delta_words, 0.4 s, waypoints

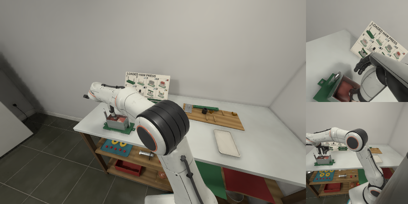R -255 528 589, -1 100 -1, 24 1 97, 65, tips 19 23 177, 34 109 178, 9 109 178, -14 57 94, -31 56 85. Base. Camera 625, 0 59 81, 100 0 0

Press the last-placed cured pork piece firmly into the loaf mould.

R left 8 down 6 away 4 tipaway 1 cw 1t503502500i500500500m500500500r500499500l500500500 B500500500
